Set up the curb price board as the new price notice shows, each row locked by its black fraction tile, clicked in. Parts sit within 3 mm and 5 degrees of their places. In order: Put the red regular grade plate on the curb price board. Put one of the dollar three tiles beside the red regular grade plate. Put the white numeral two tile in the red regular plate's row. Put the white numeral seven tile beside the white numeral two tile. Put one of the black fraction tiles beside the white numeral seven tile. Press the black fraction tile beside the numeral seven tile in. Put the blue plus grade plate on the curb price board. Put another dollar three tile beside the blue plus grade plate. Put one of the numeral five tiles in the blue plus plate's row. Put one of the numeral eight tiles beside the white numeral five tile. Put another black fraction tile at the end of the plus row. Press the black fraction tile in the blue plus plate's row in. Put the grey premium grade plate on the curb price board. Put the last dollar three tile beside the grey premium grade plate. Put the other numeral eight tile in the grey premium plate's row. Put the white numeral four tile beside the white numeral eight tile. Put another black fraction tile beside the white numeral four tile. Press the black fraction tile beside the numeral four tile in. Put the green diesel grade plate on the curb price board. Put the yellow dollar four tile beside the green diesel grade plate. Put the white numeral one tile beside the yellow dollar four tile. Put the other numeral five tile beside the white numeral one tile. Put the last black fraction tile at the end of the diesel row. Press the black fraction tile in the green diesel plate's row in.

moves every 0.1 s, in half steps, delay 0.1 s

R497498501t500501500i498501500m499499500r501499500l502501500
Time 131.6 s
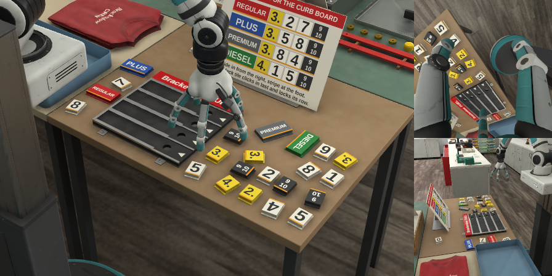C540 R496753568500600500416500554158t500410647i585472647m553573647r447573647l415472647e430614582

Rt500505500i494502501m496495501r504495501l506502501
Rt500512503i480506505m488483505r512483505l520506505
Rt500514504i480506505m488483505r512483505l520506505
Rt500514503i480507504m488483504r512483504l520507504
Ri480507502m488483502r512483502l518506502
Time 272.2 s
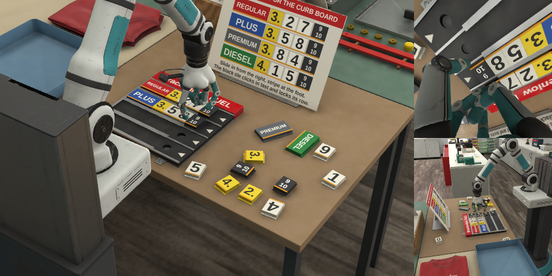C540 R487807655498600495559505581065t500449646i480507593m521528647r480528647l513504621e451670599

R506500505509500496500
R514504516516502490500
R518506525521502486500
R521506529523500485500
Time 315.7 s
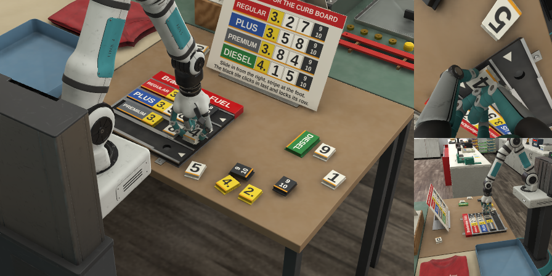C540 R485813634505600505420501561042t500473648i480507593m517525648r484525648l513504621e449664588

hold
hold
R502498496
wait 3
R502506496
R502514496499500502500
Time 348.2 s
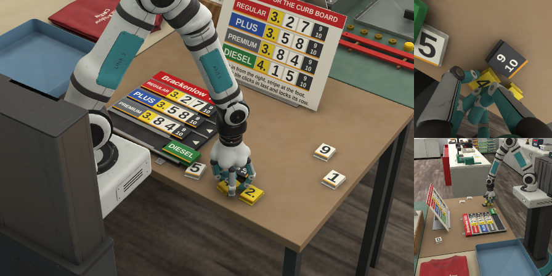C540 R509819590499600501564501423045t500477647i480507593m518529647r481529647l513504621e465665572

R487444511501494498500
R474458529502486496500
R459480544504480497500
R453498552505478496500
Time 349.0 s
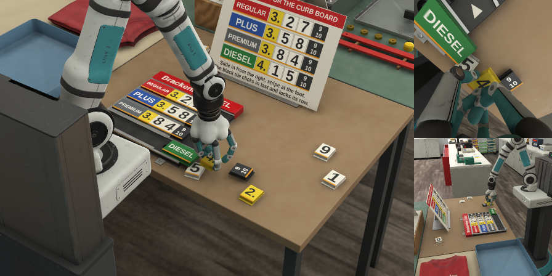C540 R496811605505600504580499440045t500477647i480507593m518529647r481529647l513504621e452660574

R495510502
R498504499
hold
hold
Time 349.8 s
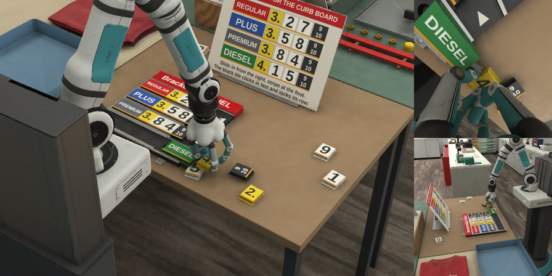C540 R495815606505600504581498441045t500477647i480507593m518529647r481529647l513504621e454662577

R487506507
R480500512
R469498520
R462498525
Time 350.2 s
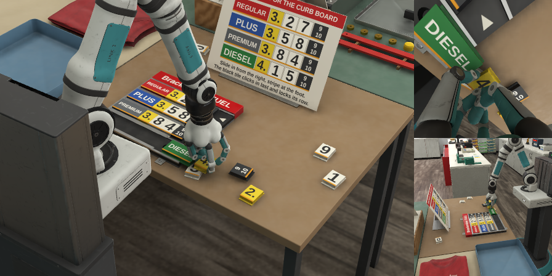C540 R492817608506600504581497441045t500477647i480507593m518529647r481529647l513504621e453662579

R458498528t500501500m499494499r501495499
R458500528t500502500m499491499r501491498
R458500528t500504500m499487498r502488497
R460500529t500509497m498485496r502486496
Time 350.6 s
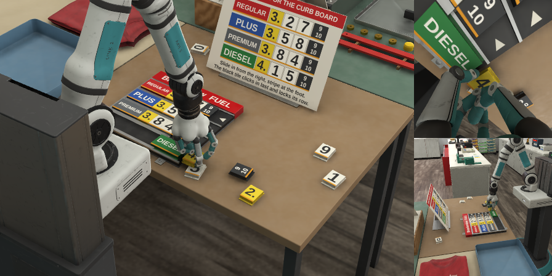C540 R483817615506600503581497441046t500473649i480507593m519527647r481527647l513504621e449662582

R464500526t500514494m497485495r503486495
R467500524t500520489
R473500517
R477500510500500500500
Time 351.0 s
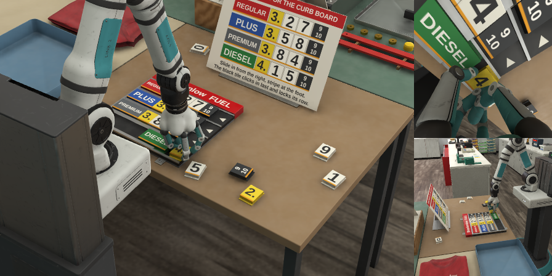C540 R476817620506600503581497441043t500471649i480507593m518524647r481523647l513504621e447662585

R481502510496500503500t500508497m499501499r501502500
R479504514492500507500t500514495m499502498
R475504518492500507500t500518493r501502500
R470502523495500504500t500520491m497497497r501497499
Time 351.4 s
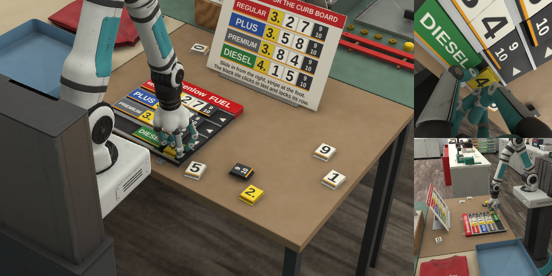C540 R471817623504600500581497441046t500474648i480507593m519528647r482528647l513504621e445662587

R463500528t500519491m496490496r501490497
R460500529t500516491m496483495r501483495
R468500522
R480500512
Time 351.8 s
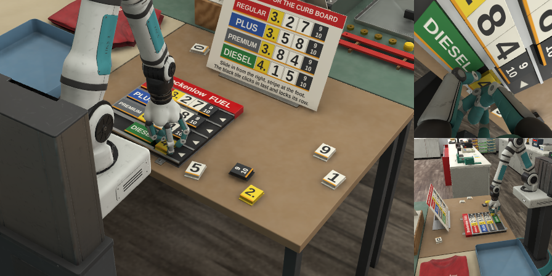C540 R463818630502600498581497442047t500480646i480507593m518532647r481532648l513504621e442663592

R491500504t500497500
Rt500496500
R501502498t500497500
Rt500504498r502488496
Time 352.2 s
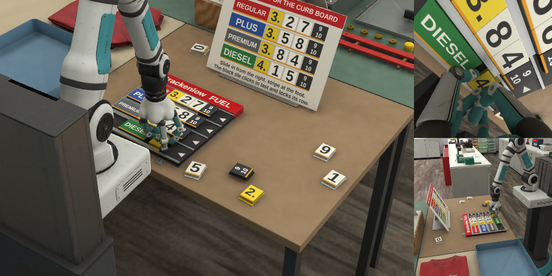C540 R461817631502600498581497441045t500473648i480507593m517526646r481526646l513504621e441663592

Rt500511498m498490497r502487496
Rt500500499m502502500r498503500
Rt500485498m503504500r497505500
Rt500489496m504504500r497505500
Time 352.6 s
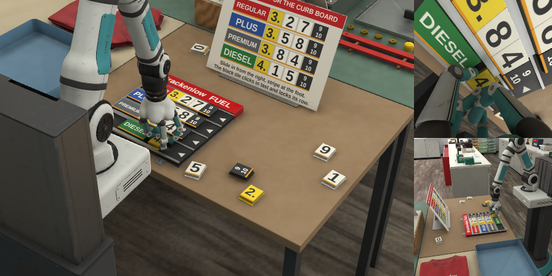C540 R461817631502600499581498442046t500471647i480507593m518527646r480526646l513504621e441663592

Rt500488495m503502499r498503499
Rt500485496m500499500r500499500
Rt500487501m498498500r501497500
Rt500494504r502497500
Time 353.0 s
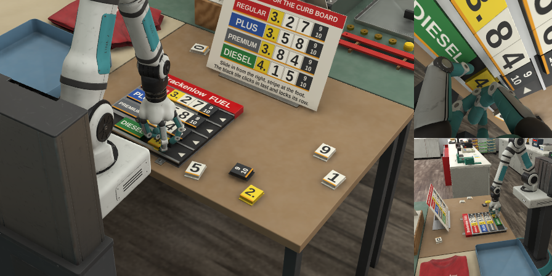C540 R461818631502600498581497441062t500453642i480507593m521528645r478528646l513504621e441663592

Rt500501504
Rt500504502r501499500
Rt500507503
Rt500509503
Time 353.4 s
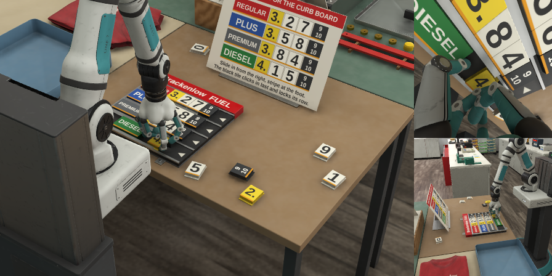C540 R461818631502600498581498442062t500450646i480507593m519527646r479526646l513504621e441663592

Rt500510502
Rt500511500
R503504495t500509497
R503492495t500504495
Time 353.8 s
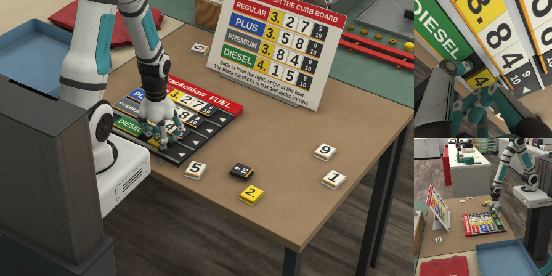C540 R460817632501600499581499442056t500458649i480507593m519527646r480526646l513504621e441663592

R505476496t500495494
R510462494t500492499
R523460490t500494502m500500501r501501501
R555468481500502500500t500498503
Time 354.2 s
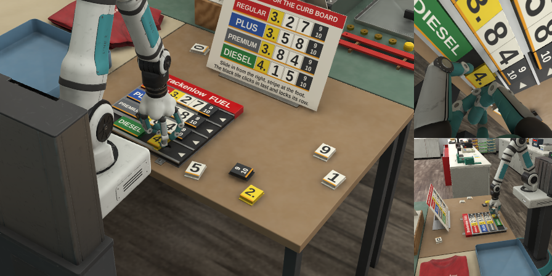C540 R462812631502600498581497441058t500455644i480507593m519527646r480526646l513504621e439660585

R586478473
R607486468500502500500
R618488464500502500500t500501500
R621488462500504500500
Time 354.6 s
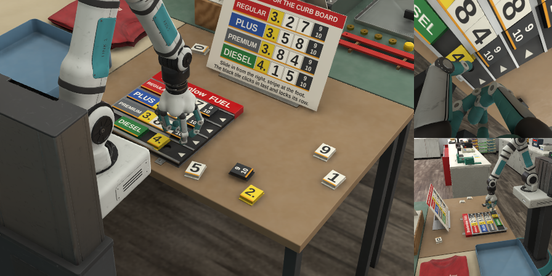C540 R478808626501600499580498440059t500454647i480507593m519527647r480527647l513504621e444660582

R621490462
R621492462500502500500
R621494462500502500500
R621496462
